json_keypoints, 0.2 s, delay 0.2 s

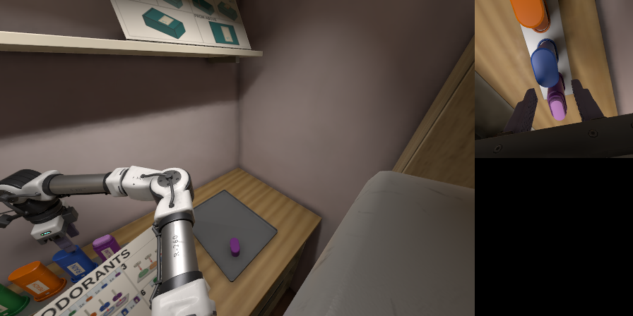R 808 124 176, 1 0 -100, 99 -14 1, 50. Base. Head -42 31. Camera 236 -60 654, 64 -58 -51, -67 -74 0
{"arm": {"points": [806.9, 124.3, 295.8, 773.3, 129.1, 175.5, 842.3, 119.4, 176.1]}, "base": [0.0, 0.0, 0.000], "head": [-0.740, 0.534]}

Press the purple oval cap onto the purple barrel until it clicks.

{"arm": {"points": [806.0, 2.7, 301.0, 772.0, 0.3, 180.8, 841.6, 5.2, 181.3]}, "base": [0.1, 0.0, 0.000]}
